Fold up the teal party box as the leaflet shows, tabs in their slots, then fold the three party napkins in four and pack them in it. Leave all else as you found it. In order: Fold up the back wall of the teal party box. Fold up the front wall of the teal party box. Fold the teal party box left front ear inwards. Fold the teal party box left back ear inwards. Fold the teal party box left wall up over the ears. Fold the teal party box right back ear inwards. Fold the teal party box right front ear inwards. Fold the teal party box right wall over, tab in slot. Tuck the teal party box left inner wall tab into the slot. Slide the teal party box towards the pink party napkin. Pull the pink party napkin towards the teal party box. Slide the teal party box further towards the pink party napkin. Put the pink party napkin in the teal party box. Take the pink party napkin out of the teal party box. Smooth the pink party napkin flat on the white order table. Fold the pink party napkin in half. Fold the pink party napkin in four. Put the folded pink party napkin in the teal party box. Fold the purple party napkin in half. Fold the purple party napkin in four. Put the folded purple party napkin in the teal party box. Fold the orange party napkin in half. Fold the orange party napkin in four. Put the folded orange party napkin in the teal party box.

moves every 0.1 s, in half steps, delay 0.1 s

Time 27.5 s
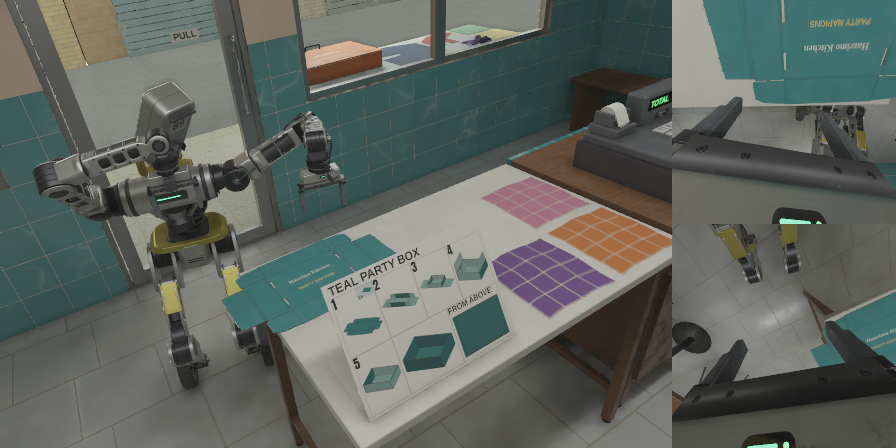C533 R367672556500600500596500527110e299629537 L472687567500600500404500472110e461647636

hold
L500472500
L500430500
L500402500e467436484
L500396500e457428480
L500398500e460438474
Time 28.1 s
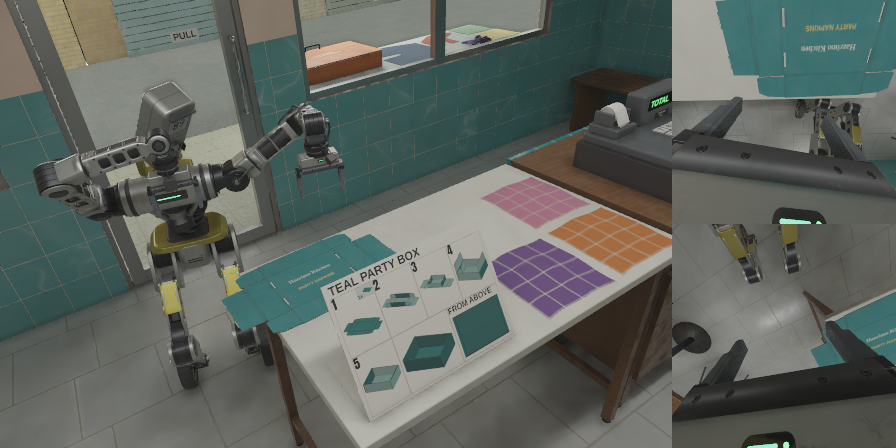C533 R367672556500600500596500527110e299629537 L472668567500600500404500472110e455636633

L500398500
L500398500
L500398500e446440456
L500426500e444444464
L497464500e468472483
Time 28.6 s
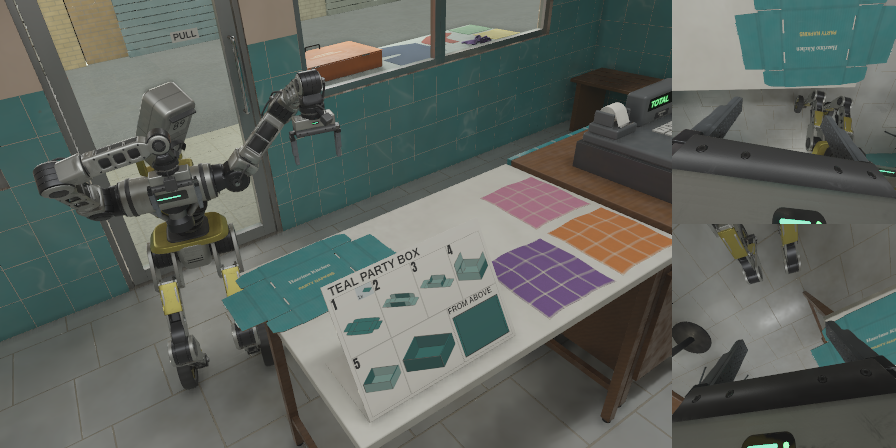C533 R367672556500600500596500527110e299629537 L472642567500600500404500472110e442621623

hold
hold
hold
B500500497
B500500489
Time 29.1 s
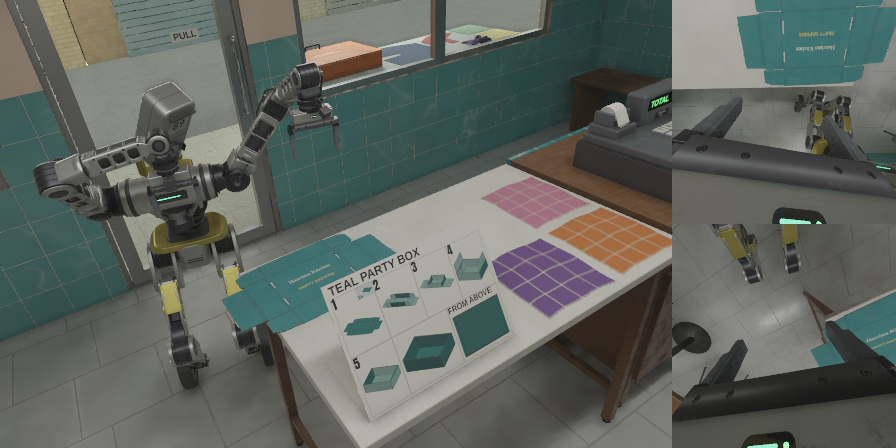C533 R367672556500600500596500527110e298629537 L471642566500600500404500472110e441620622

B500500477
L500500497 B500500466
R498500499 B500500456
B500500447
L498500499 B500500438
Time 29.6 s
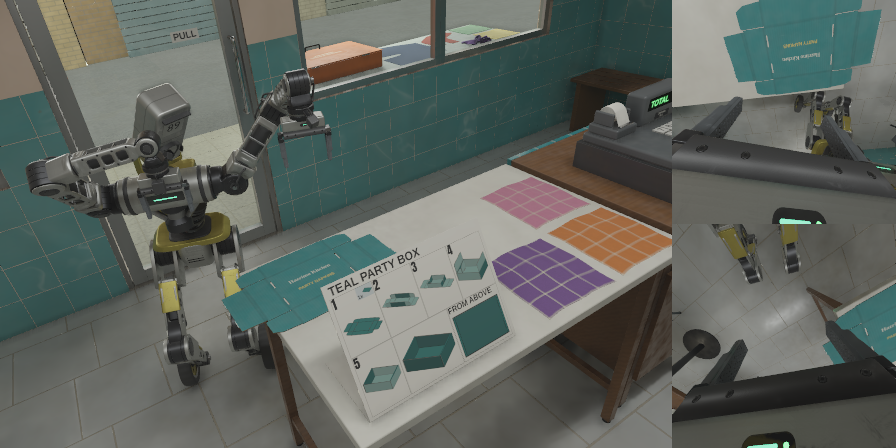C533 R358672552500600500599500514110e287629543 L463642548500600500401500486110e441620608

B500500432
B500500427
B500500423
B500500421
B500500422
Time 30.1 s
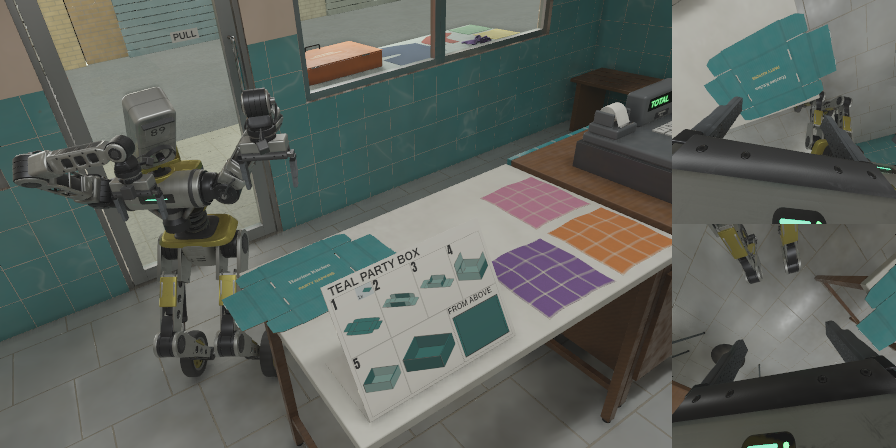C533 R339672549500600500599500486110e269629560 L438642516500600500401500514110e434620580

L500500500 B500500423
B500500426
B500500431
B500500438
B500500445
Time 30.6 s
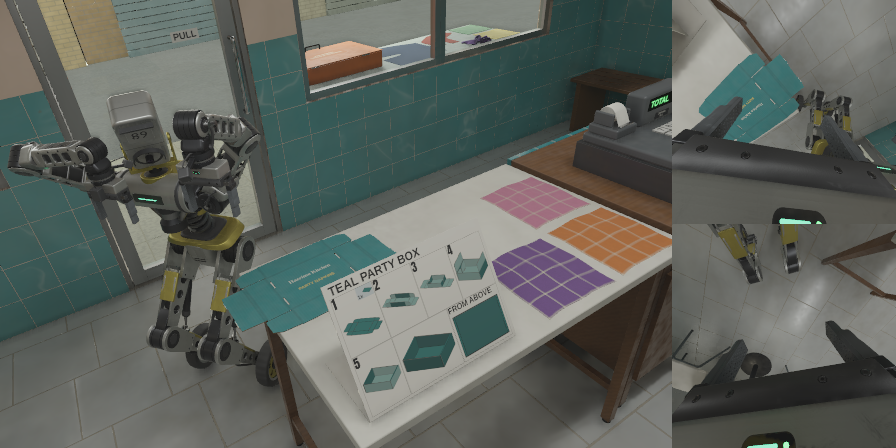C533 R320672551500600500592500460110e255629581 L407642493500600500408500540110e420620556

B500500454
B500500464
L503500500 B500500475
B500500486
L504500501 B501500496
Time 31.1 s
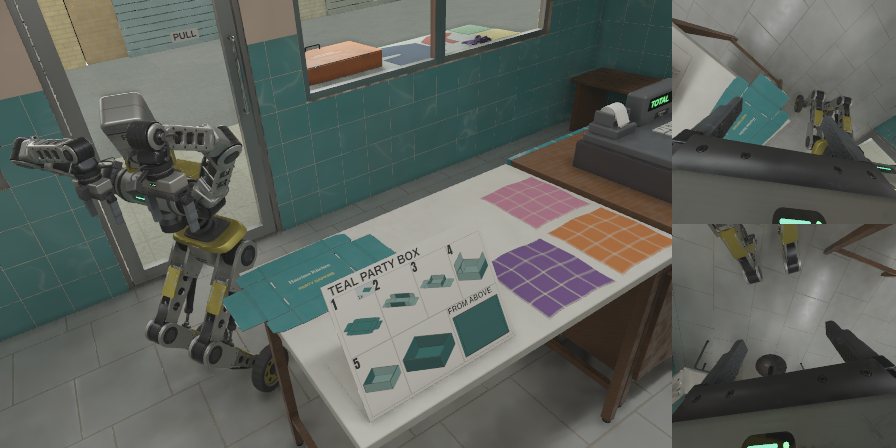C533 R312672554500600500586500449110e251629591 L392642486500600500414500551110e411620546

B504500502
B509500506
B515500508
B520500511
B525500513
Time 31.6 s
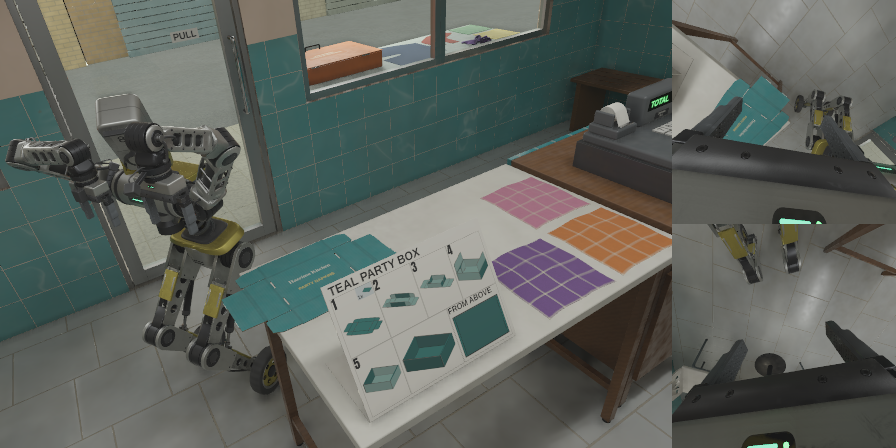C533 R311672548500600500587500451110e249629584 L392642482500600500413500548110e410621543

B530501516
B535501518
B539501521
R501500498 L500500500 B543501524
B548501526
